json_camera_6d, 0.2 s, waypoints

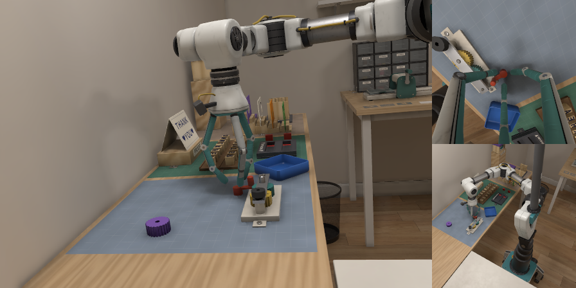R 44 74 843, 12 97 23, -28 -19 94, 35, tips 0 -24 199, 21 12 199, -21 12 199. Camera 311, -12 -96 -23
{"arm": {"position": [0.044, 0.074, 0.843], "rotation": [-0.953, 0.175, -0.249, -0.281, -0.191, 0.941], "gripper": 0.035, "thumb": [0.000, -0.024, 0.199], "index": [0.021, 0.012, 0.199], "middle": [-0.021, 0.012, 0.199]}}

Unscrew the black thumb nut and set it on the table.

{"arm": {"position": [0.042, 0.049, 0.831], "rotation": [-0.973, 0.160, -0.164, -0.196, -0.208, 0.958], "gripper": 0.035, "thumb": [0.000, -0.023, 0.199], "index": [0.020, 0.012, 0.199], "middle": [-0.020, 0.012, 0.199]}}
